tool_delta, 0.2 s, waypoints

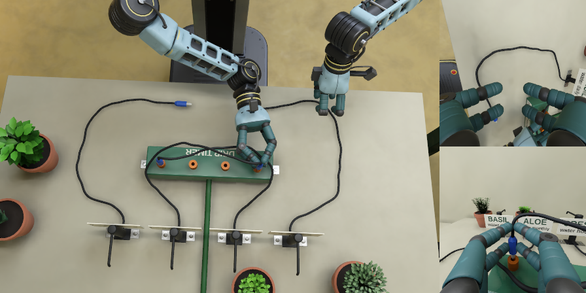R 98 944 243, 15 2 -99, -99 1 -15, 0, tips 19 -7 131, 19 9 132, -19 12 130, -19 -12 130. L 259 942 379, -1 94 -34, -4 -34 -94, 26, tips 18 21 109, 19 -21 109, -19 -21 109, -19 21 109. Camera 1058, 0 96 28, 100 0 0

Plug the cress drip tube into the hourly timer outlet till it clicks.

R500502501500500500499t500534474i500452454m500455461r500544461 L500500500500500500501t500500500i500500500m500500500r500499500
